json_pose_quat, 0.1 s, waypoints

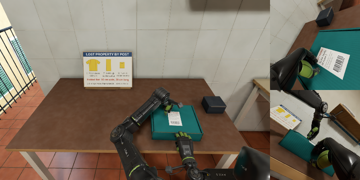R 426 191 848, 70 30 -64, 59 24 77, 25, tips 15 27 124, 21 67 125, 4 66 125, -13 67 121, -28 69 109. L 574 285 891, -3 5 -100, -96 27 5, 18, tips 15 -31 124, 21 -64 126, 4 -63 125, -13 -64 122, -28 -66 109. Base. Camera -127 211 1572, 74 31 -60, 39 -92 -1
{"right": {"position": [0.426, 0.191, 0.848], "rotation": [0.231, 0.503, 0.753, 0.355], "gripper": 0.025, "thumb": [0.015, 0.027, 0.124], "index": [0.021, 0.067, 0.125], "middle": [0.004, 0.066, 0.125], "ring": [-0.013, 0.067, 0.121], "little": [-0.028, 0.069, 0.109]}, "left": {"position": [0.574, 0.285, 0.891], "rotation": [0.003, -0.604, 0.796, 0.031], "gripper": 0.018, "thumb": [0.015, -0.031, 0.124], "index": [0.021, -0.064, 0.126], "middle": [0.004, -0.063, 0.125], "ring": [-0.013, -0.064, 0.122], "little": [-0.028, -0.066, 0.109]}, "base": [0.000, 0.000, 0.000]}

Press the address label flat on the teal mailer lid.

{"right": {"position": [0.427, 0.191, 0.848], "middle": [0.004, 0.067, 0.125], "ring": [-0.013, 0.068, 0.121], "little": [-0.028, 0.070, 0.109]}, "left": {"position": [0.540, 0.276, 0.886], "rotation": [-0.002, -0.603, 0.797, 0.037], "thumb": [0.014, -0.030, 0.124], "middle": [0.004, -0.064, 0.125], "ring": [-0.013, -0.063, 0.122], "little": [-0.027, -0.065, 0.109]}}
